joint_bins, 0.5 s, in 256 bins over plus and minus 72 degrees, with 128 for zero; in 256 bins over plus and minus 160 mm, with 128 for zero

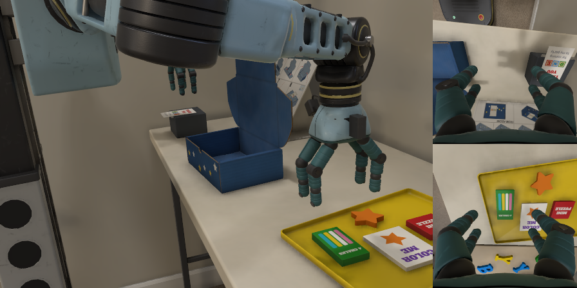R joints 26 82 -41 114 77 -80 33, 388 -379 117, 0 0 -100, 100 -6 0, 87, tips 19 -51 132, 19 51 131, -19 51 131, -19 -52 131. L joints 30 88 -36 129 85 -87 -50, 354 334 187, 0 0 -100, 1 100 0, 87, tips 19 50 131, 19 -52 132, -19 -53 132, -19 52 131. Torso joints 711. Base. Camera 14 -870 389, 32 90 -30, 93 -36 -9

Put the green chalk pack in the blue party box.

125 124 125 124 122 133 128 140 128 134 128 128 122 128 128 122 128 128 134 128 128 128 128 128 128 128 128 104 128 113 128 128 140 128 128 140 128 128 114 128 128 128 128 128
